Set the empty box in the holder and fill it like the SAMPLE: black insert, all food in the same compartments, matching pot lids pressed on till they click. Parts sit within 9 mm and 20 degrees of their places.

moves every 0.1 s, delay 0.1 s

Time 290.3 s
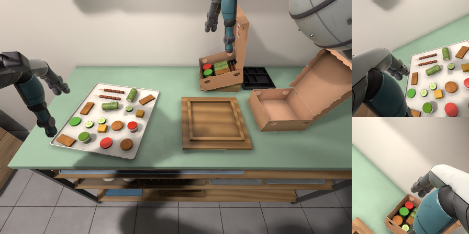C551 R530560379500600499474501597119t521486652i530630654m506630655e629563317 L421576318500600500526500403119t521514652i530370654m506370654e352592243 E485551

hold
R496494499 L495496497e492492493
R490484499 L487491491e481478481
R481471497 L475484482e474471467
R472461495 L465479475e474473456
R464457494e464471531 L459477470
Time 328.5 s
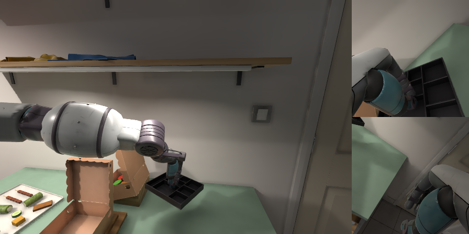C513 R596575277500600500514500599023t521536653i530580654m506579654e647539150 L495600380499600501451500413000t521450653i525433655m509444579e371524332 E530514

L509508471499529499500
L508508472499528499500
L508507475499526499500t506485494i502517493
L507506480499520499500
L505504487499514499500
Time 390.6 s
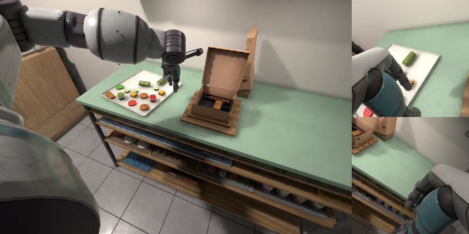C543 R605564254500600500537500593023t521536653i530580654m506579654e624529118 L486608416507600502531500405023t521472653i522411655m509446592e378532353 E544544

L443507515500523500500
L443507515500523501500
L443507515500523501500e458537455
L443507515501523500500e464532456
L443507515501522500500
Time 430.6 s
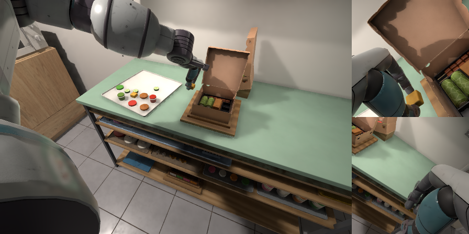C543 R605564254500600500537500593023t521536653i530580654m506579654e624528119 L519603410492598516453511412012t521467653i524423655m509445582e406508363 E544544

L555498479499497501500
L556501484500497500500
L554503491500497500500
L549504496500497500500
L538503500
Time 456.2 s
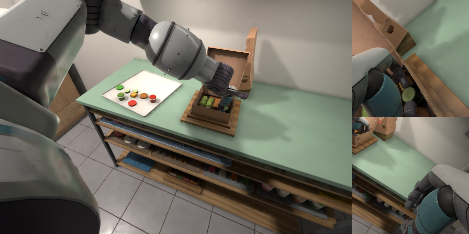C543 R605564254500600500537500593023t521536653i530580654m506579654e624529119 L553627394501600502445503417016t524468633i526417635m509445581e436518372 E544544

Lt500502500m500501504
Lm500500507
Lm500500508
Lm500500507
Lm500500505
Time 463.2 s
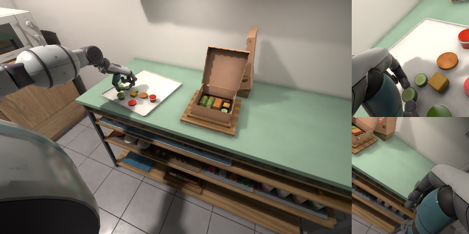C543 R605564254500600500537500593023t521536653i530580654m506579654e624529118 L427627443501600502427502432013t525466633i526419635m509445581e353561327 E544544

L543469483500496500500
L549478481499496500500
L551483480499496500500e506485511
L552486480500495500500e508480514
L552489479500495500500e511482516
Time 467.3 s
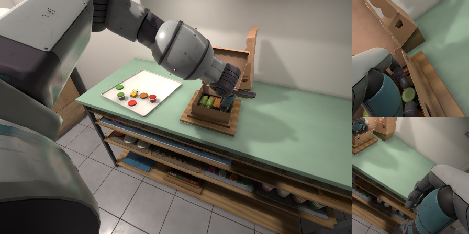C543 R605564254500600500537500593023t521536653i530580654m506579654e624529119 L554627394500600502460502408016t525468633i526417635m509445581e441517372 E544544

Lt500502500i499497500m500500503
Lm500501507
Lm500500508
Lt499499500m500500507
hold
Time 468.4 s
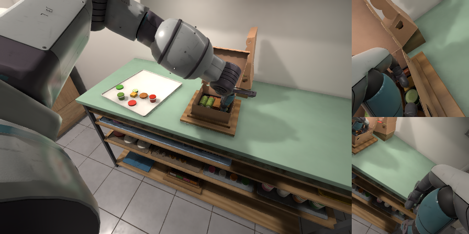C543 R605564254500600500537500593023t521536653i530580654m506579654e624528118 L553622394500600502460502408020t524470633i525414635m509446593e439514371 E544544

L489453500500501500500t500502500i500498500
L472463501499503500500
L454480502499506499500
L443496505498507499500
L441504507498507498500e427524485
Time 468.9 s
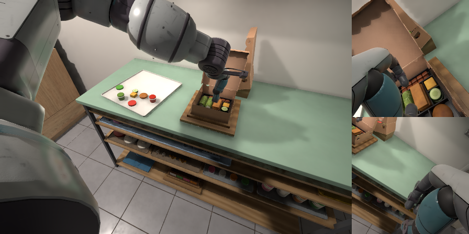C543 R605564254500600500537500593023t521536653i530580654m506579654e624529118 L537608395502600502454503411023t524472633i525412635m509446593e415511367 E544544

L444508512498508498500e430529482
L445509517499508498500e433532478
L447508522499508499500e440531476
L448509524498507499500
L450508527498508498500
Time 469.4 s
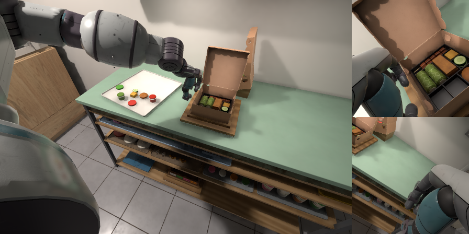C543 R605564254500600500537500593023t521536653i530580654m506579654e624529118 L509611404504600500442502418023t524472633i525412635m509446593e383526356 E544544

L451508529498508498500
L451508532499508498500
L452508533499508498500
L452508532499508498500
L452508532499507499500
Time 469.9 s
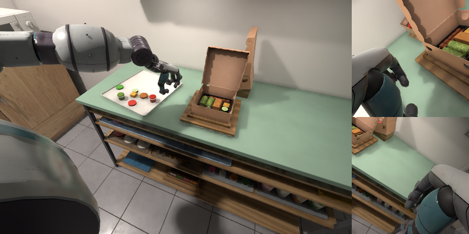C543 R605564254500600500537500593023t521536653i530580654m506579654e624529118 L484615419507600496431502427023t524472633i525412635m509446593e366541344 E544544

L452508531499507499500
L452508531498508499500
L451507530498508499500e493507493
L450507530499507499500e495504495
L449508528499507499500e497503496
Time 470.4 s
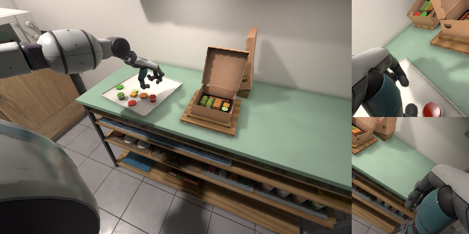C543 R605564254500600500537500593023t521536653i530580654m506579654e624529118 L459619434509599493423502437023t524472633i525412635m509446593e361547339 E544544

L450508527499507499500
L454506526499506499500
L458507522499506500500
L467505517500505500500
L476503511
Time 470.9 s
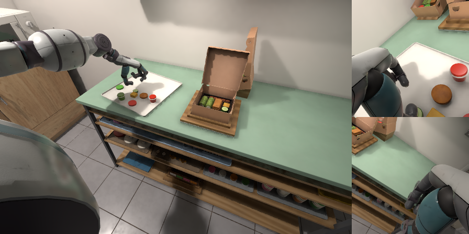C543 R605564254500600500537500593023t521536653i530580654m506579654e624529118 L437623445510599490416502445023t524472633i525412635m509446593e362546340 E544544

L487502506
hold
hold
hold
L503511496
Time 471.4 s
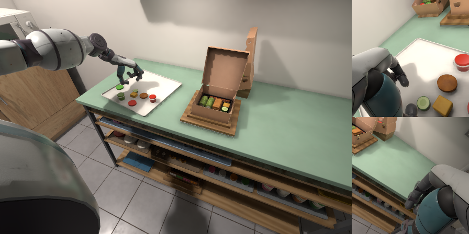C543 R605564254500600500537500593023t521536653i530580654m506579654e624529119 L433624447509599490416502446023t524472633i525412635m509446593e362546340 E544544

L505522493499501500500
L505529493
L504527496
L502523497500499501500
L500516499
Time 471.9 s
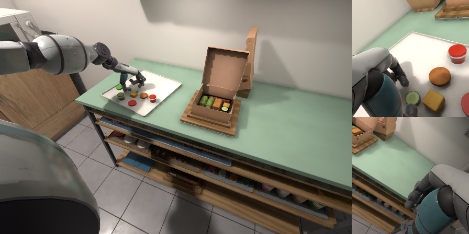C543 R605564254500600500537500593023t521536653i530580654m506579654e624528118 L435636444509599489416501446023t524472633i525412635m509446593e365544343 E544544

hold
L499503500
L500501500
Lt500497500i500503500
Lt500495500i500505500
hold
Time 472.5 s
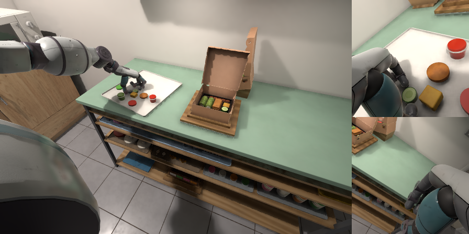C543 R605564254500600500537500593023t521536653i530580654m506579654e624529119 L435637444508599489416501446021t524471633i525413635m509446593e366543344 E544544

Li501505500
Li501505500
Lt500498500i501505500
Lt500501500i500500499
Lt500499500i500501499m500500497
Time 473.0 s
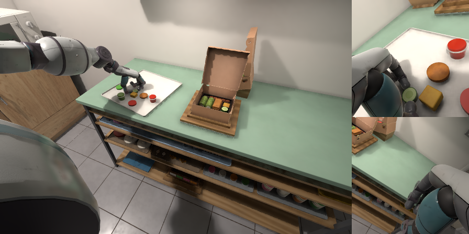C543 R605564254500600500537500593023t521536653i530580654m506579654e624529119 L435637444508599489416501446014t524467633i526420635m509446593e366543344 E544544

Lt500499499i500502499m500501496
Lt500497499i500503499m500500496
Li500504499m500500496
Lm500500496
Lm500500496
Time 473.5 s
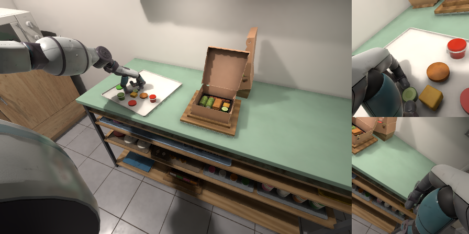C543 R605564254500600500537500593023t521536653i530580654m506579654e624529119 L435638444508599489416501446013t524466632i526419635m509446587e366543343 E544544

L500498500m500500496
L501488499m500500497
L504476498m500499497
L514465494
L525460488
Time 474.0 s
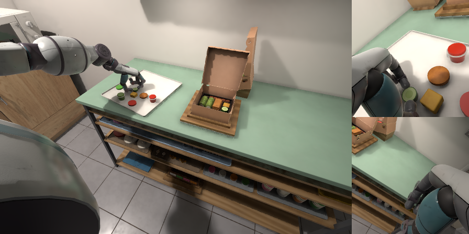C543 R605564254500600500537500593023t521536653i530580654m506579654e624529118 L436631444508599489416501446013t524466633i526419635m509445581e362547340 E544544

L538464483e496501497
L545472480
L550480478
L551484478499500500500
L551487477499499500500
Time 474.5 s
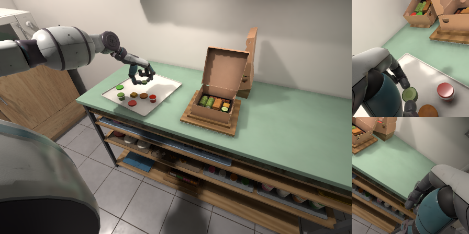C543 R605564254500600500537500593023t521536653i530580654m506579654e624529119 L457616435508599489416501446013t524466633i526419635m509445581e363545341 E544544

L552489477500498499500
L552490477500498499500
L553491477500498500500
L553492477500497500500e519478516
L553494477500497500500e523478517
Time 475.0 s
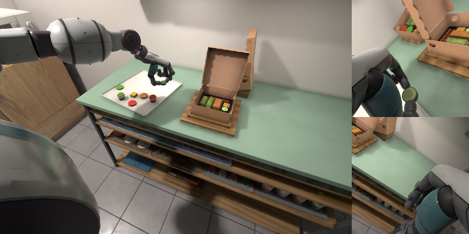C543 R605564254500600500537500593023t521536653i530580654m506579654e624529119 L484611424508599489418501443013t524466633i526419635m509445581e371535348 E544544

L552495477500497499500e527477518
L552495477500497499500e530473518
L552496477500496500500e535473519
L553498477500496500500e539472519
L553499477500495500500e541474518
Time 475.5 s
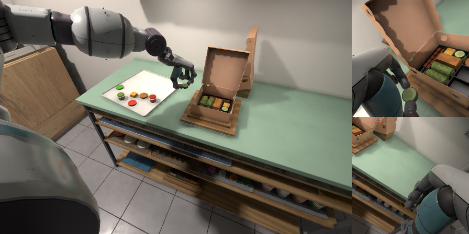C543 R605564254500600500537500593023t521536653i530580654m506579654e624528119 L511608412509599490422500438013t524466633i526419635m509445581e388521358 E544544

L553500477500495500500e544475517
L553502477500495500500e546479516
L553503478500495500500
L549504479500495500500
L544503481501495499500
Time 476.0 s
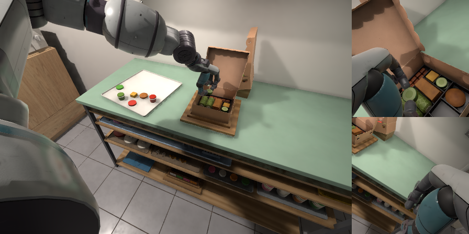C543 R605564254500600500537500593023t521536653i530580654m506579654e624528119 L538609400509599490427499432013t524466633i526419635m509445581e412510366 E544544

L534503486501496499500
L523503490
L512501495500499500500
hold
hold
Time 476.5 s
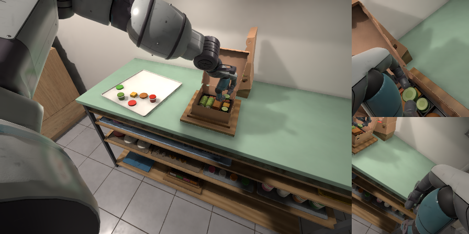C543 R605564254500600500537500593023t521536653i530580654m506579654e624528119 L552611395510599490430500428013t524466633i526419635m509445581e423508368 E544544

hold
hold
L501511499
L502523498501500499500
L502533497e506519506
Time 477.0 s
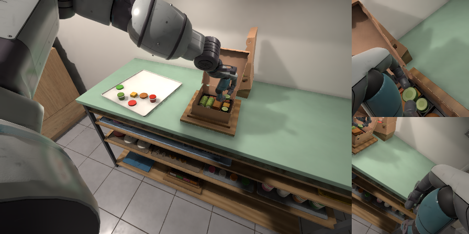C543 R605564254500600500537500593023t521536653i530580654m506579654e624529119 L552613394510599490430500428013t524466633i526419635m509445581e424510369 E544544

L502534497e508520506
L502528498500499500500e507517505
L501519499t500499500i500503499
L500509500i500501500
Lt500501500i500499500
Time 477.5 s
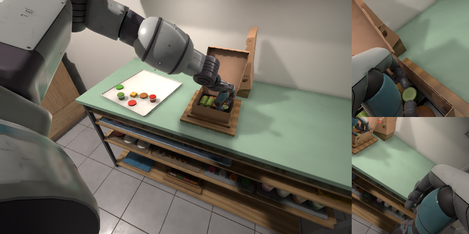C543 R605564254500600500537500593023t521536653i530580654m506579654e624528118 L553627393510599491431501428014t524466633i526419635m509445581e427517371 E544544

L500500500
Lt500501500i500499500
Lt500501500
Lt500504500i499497499
Lt500505500i499497499
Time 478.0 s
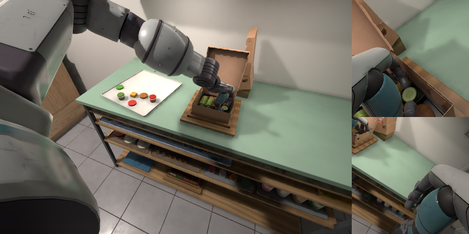C543 R605564254500600500537500593023t521536653i530580654m506579654e624529119 L553627393511599491431501428016t524468633i526417635m509445581e427517371 E544544

Lt500502500i500497500m500500502
Lm500501507
Lm500500507
Li500499500m500500507
Lm500500505
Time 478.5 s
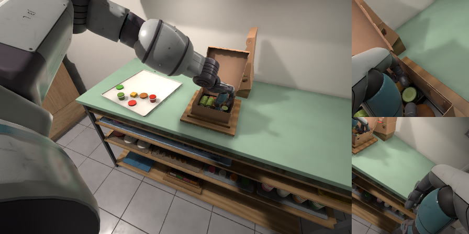C543 R605564254500600500537500593023t521536653i530580654m506579654e624529119 L553627393511599491431501428020t524471633i526414635m509445588e427517371 E544544

Lm500500504
hold
hold
L500488500
L499474500
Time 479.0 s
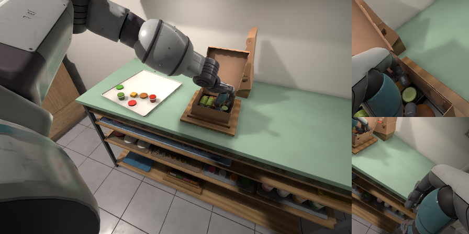C543 R605564254500600500537500593023t521536653i530580654m506579654e624528118 L553626393511599491431501428021t524471633i525413635m509445592e427517371 E544544

L495458500
L486453500t500502500i499498500
L469462502t500505500i499495500
L453479505501499501500t500506502i499494502
L442496507
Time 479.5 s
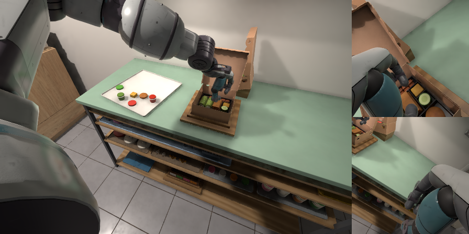C543 R605564254500600500537500593023t521536653i530580654m506579654e624529119 L541608395511599493431502427028t524475634i524409636m509445592e411510366 E544544

L441503508500499501500
L442507511500499502500
L443507515e446532479
L445508518501499502500
L445508521
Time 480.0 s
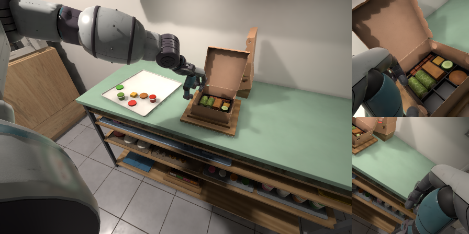C543 R605564254500600500537500593023t521536653i530580654m506579654e624529118 L512610401509599494433502426030t524477635i524407637m509445592e382524355 E544544

L447507524501499501500
L447507526
L449507528501499502500
L450507529501499502500
L451507530501498502500
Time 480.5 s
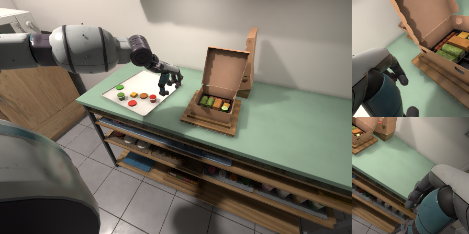C543 R605564254500600500537500593023t521536653i530580654m506579654e624529118 L485613414507600496434502425030t524477635i524407637m509445592e364544342 E544544

L450507531
L450507531501499501500
L450507531502499501500e488521484
L450506530e490516486
L450506530501498502500
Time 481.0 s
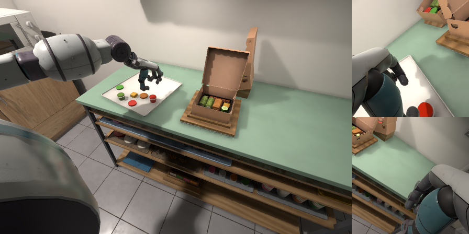C543 R605564254500600500537500593023t521536653i530580654m506579654e624529118 L459617430506600498435502424030t524477635i524407637m509445592e357556333 E544544

L449507529501498502500
L449507529
L449507528502499501500
L448506527502499502500e497505495
L448506526502498502500e498501498
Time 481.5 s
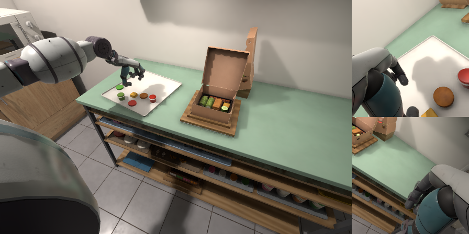C543 R605564254500600500537500593023t521536653i530580654m506579654e624529118 L433620444504600500437502422030t524477635i524407637m509445592e354562329 E544544

L448506526e500502500
L451507524501499501500e501503500
L456506521501499501500e502502502
L465504516e502500503
L475503511501499501500e501498502
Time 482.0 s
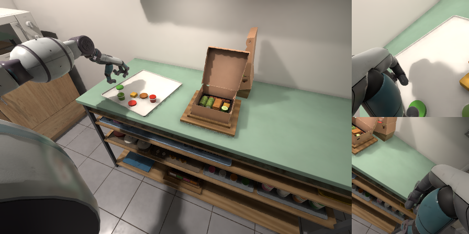C543 R605564254500600500537500593023t521536653i530580654m506579654e624529118 L409623455503600501439502421030t524477635i524407637m509445592e355563329 E544544

L488501506e500498500
Le500498501
hold
hold
L500500500
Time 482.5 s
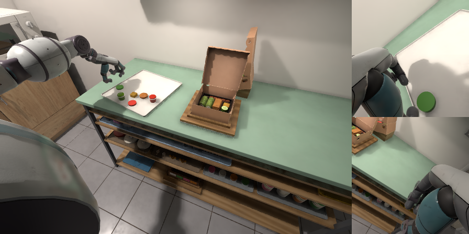C543 R605564254500600500537500593023t521536653i530580654m506579654e624529119 L406623456502600502439502421030t524477635i524407637m509445592e355562329 E544544

L502506499500500501500
L506516496
L508524495500500501500
L507527495
L505524497
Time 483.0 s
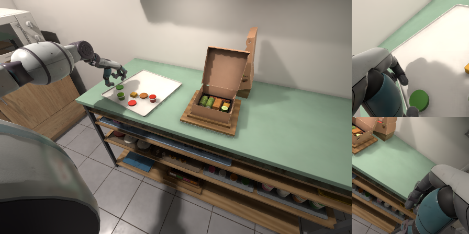C543 R605564254500600500537500593023t521536653i530580654m506579654e624528119 L409631455501600502439502421030t524477635i524407637m509445592e355563329 E544544

L502519499
L500511500
hold
hold
L500502500t500498498i500501498
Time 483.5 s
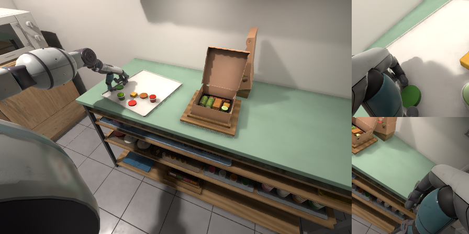C543 R605564254500600500537500593023t521536653i530580654m506579654e624529119 L409636454501600502439502421030t524477635i524407637m509445592e355564330 E544544

Lt500495498i501504498
Li501504499
Li501505500
Lt500496500i500505500
Lt501500500i500501500
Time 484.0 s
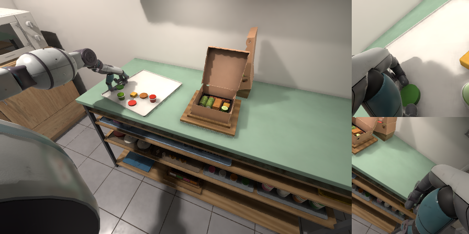C543 R605564254500600500537500593023t521536653i530580654m506579654e624529119 L409637454501600502439502421023t524472633i525412635m509445592e355564330 E544544

Lt500498500i500502499m500500497
Lt500498499m500501496
Lt500496499i501504499m500500496
Lm500500496
Lm500500496
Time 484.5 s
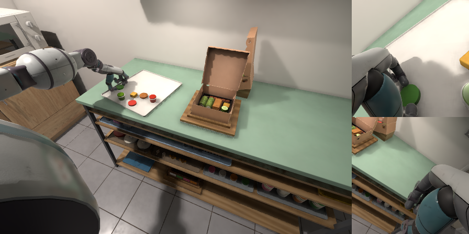C543 R605564254500600500537500593023t521536653i530580654m506579654e624529119 L409637454501600502439502421022t524472633i525412635m509445587e355564330 E544544

Lm500500496
Lm500500496
hold
L500496500m500499497
L500487500
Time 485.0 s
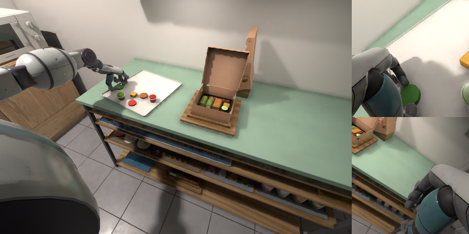C543 R605564254500600500537500593023t521536653i530580654m506579654e624529119 L409636454501600502439502421022t524471633i525412635m509445582e355564329 E544544

L501476496499500499500
L501467490498500498500
L502470480495500495500t500497500i500503500
L502482469492500491500i500502500e490516480
L502495463491501489500t500501501i500500501m500501512e489519477
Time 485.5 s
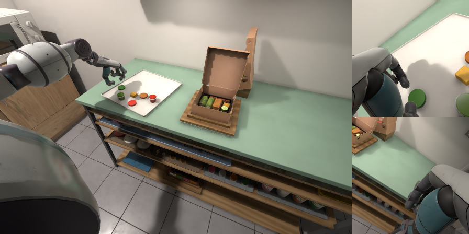C543 R605564254500600500537500593023t521536653i530580654m506579654e624529119 L410624447508600496439502420017t524468633i526417635m509444581e352568324 E544544

L502500474494501492500t500498501i500503501e493514484
Lt500496500i500504500e498506495
Li501505500
Lt500496500i501505500
L500500500499500500500i501505500
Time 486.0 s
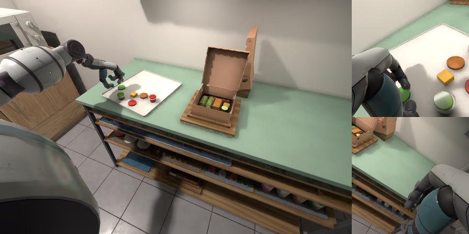C543 R605564254500600500537500593023t521536653i530580654m506579654e624528118 L411624440515599491439502421010t524464633i527422635m509446592e350572319 E544544

Li500505500
Lt499498500i500505500
Lt499497500i500505500
Lt500496500i501505500
Lt500495500i500505500
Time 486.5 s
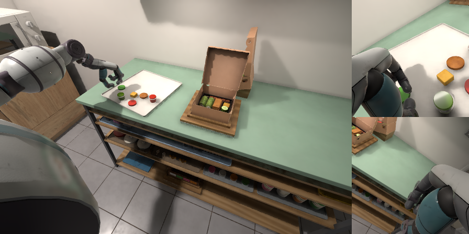C543 R605564254500600500537500593023t521536653i530580654m506579654e624528119 L411624440515598490439501421002t524460634i527430635m509446592e350571320 E544544

Lt500495499i500505500
Lt500495500
L500500502t500500499i499494500
L500500510502500503500t500505500i499489500
L499499519504500505500t500509500i498487500
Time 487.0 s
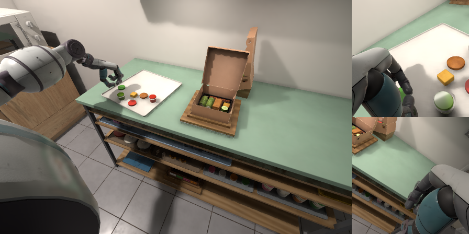C543 R605564254500600500537500593023t521536653i530580654m506579654e624529119 L411624442513599491439501421000t524457633i527428635m509446592e351571321 E544544

L499499527506500507500t500510501i498488500
L498500531507500508500t500511501i498489500
L499500527506500507500t500511500i499490499
L499499519505499505500t500511501i499490501
L499500509503499503500
